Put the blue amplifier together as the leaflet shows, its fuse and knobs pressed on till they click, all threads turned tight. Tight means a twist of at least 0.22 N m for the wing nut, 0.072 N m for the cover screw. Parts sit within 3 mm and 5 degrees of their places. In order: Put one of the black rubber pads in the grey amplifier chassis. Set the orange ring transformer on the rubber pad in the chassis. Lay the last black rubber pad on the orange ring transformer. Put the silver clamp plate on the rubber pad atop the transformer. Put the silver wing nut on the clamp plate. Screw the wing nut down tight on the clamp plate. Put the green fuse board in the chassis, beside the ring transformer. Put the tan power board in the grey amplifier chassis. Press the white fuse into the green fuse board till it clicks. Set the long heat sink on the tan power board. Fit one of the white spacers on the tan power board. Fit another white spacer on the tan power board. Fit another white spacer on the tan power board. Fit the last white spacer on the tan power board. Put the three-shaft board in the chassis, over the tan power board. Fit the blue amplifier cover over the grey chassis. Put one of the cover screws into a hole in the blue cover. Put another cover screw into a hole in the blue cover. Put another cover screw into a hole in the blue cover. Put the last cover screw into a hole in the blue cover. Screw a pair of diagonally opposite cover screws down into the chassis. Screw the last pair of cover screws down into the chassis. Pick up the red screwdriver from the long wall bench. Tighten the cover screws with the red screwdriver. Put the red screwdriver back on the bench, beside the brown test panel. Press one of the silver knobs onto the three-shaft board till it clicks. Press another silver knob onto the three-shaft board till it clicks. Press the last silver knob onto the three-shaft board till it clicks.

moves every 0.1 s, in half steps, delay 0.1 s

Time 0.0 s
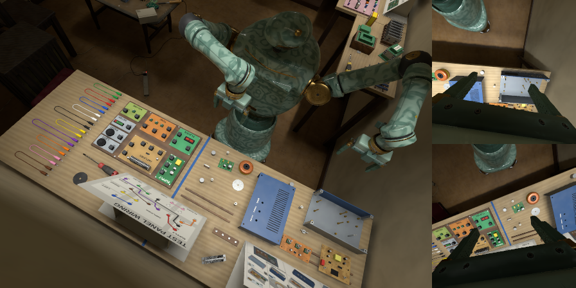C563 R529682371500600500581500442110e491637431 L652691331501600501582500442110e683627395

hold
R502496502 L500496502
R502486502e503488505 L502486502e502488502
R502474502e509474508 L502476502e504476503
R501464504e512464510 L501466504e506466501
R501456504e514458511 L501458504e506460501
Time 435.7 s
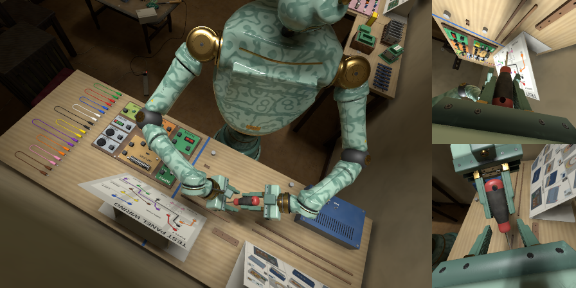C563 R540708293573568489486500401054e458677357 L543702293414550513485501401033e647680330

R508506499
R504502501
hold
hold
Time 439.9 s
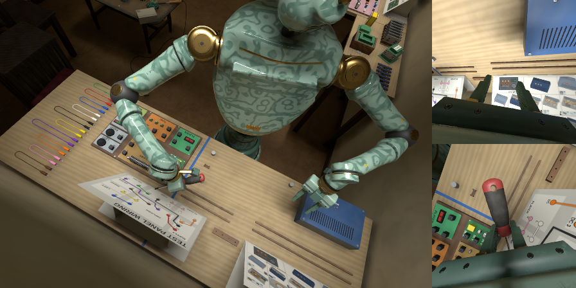C563 R483722315519598505523500403026e435661374 L605714292473592471574500432054e682661345

R429514526494486521500 L567536513525456482500
R444510521495490517500 L564536515525456482500
R463506512498494512500 L564534515527456484500
R485502506 L562534517528456489500
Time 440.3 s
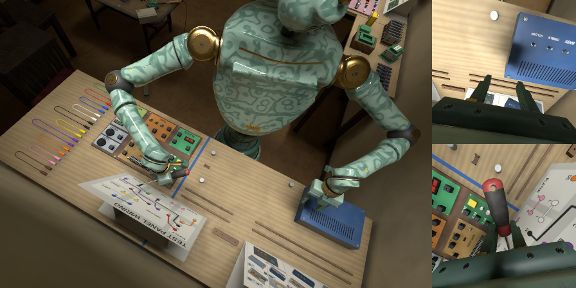C563 R471725320506600502531500405026e432658380 L619722295493598484592500460054e682660345

L558532516528458491500
L548526514524466492500
L533516510515476496500
hold
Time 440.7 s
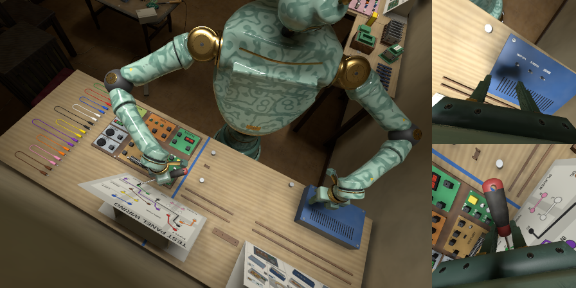C563 R470725320506600503532501405026e432658380 L629728298500600499599500485054e683659345

L504500503502498498500
hold
hold
B499497496
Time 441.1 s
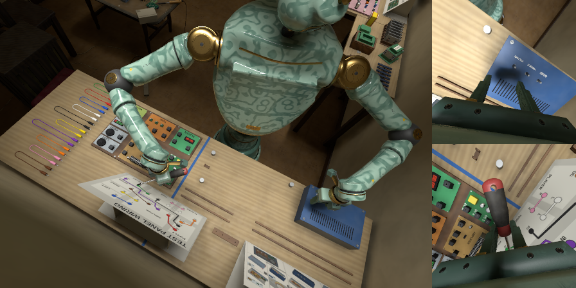C563 R470725320506600503532501405026e432658380 L630728298501600500599499486054e683659345

B497488483
B494477468
B492469457
B491466453
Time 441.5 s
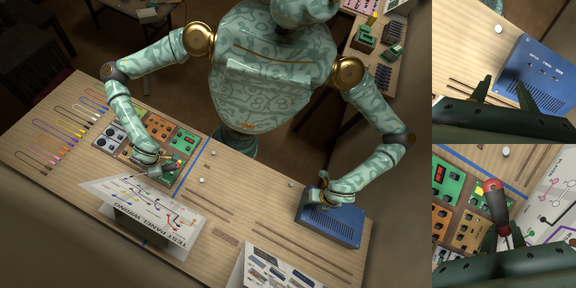C563 R455725331506600502524501403026e422658394 L612728296501600500597499478054e669659339

B492469457
B494478470
B497489486
hold
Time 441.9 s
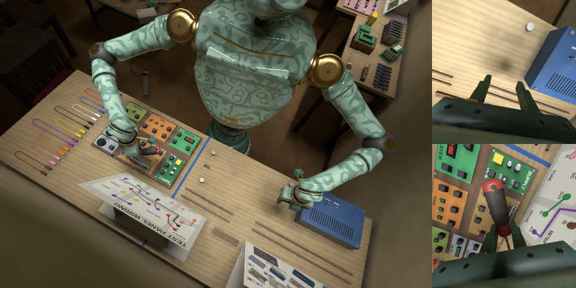C563 R440725346506600501515500401026e413658411 L593727297502600500595499469054e653659333

hold
hold
L498498502
hold
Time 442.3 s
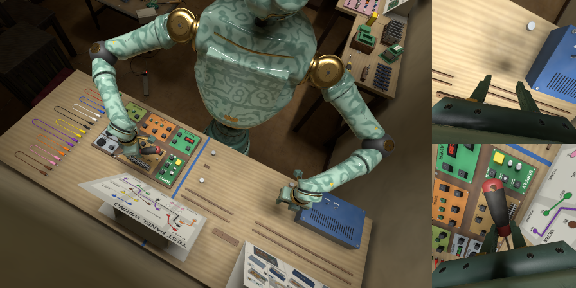C563 R440725346506600501515501401026e412658411 L593728297501600500595499469054e653659333

hold
hold
hold
hold
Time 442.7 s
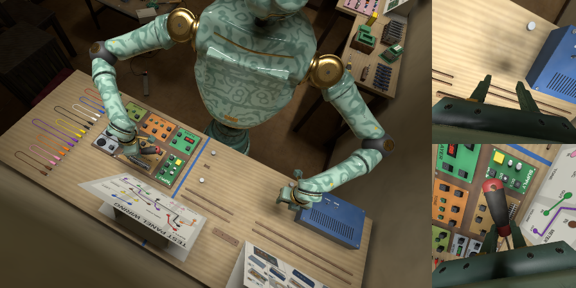C563 R440725346506600502515501401026e412658411 L593728296501600500595499469054e653659333

R480504499500508500500
R458510495500518500500
R436518493500526500500
R420522492500530500500
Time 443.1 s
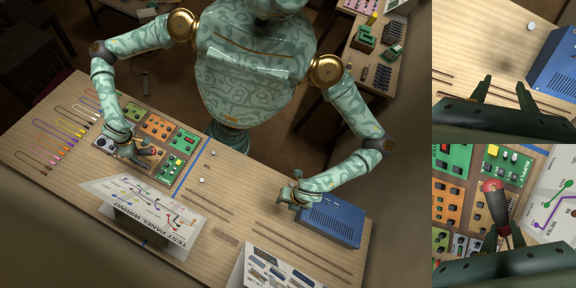C563 R432727345506600501503501400026e412658412 L593728296501600500595499469054e653659333

R412524491500534500500
R408524490498538502500
R408524490498538502500
R408526490500536502500
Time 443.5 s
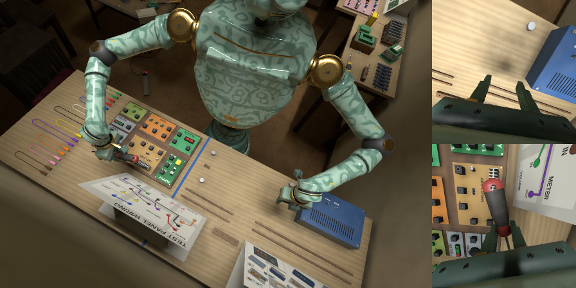C563 R413733343507600499476501403026e412658412 L593728296501600500595499469054e653659333

R411530489500536502500
R417538490500536502500
R438550493500532502500
R462558496500524502500
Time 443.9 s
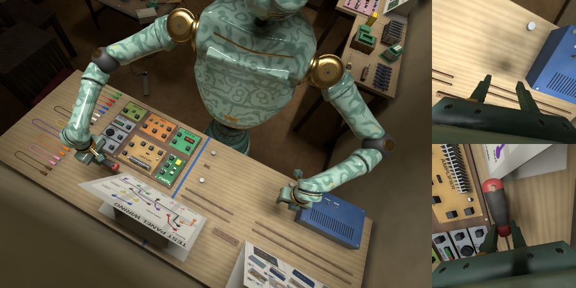C563 R396741341506600498453501412026e415663406 L593728296501600500595499469054e653659333

R484554499500512502500
R496542499
R502522500
R502506500
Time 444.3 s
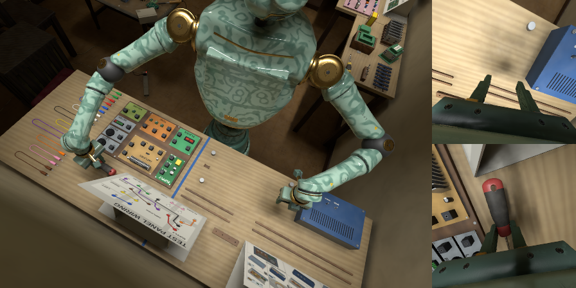C563 R393750340505600498448501415026e419667402 L593728296501600500595499469054e653659333

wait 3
R500498500
hold
hold
R500512498
R500524498
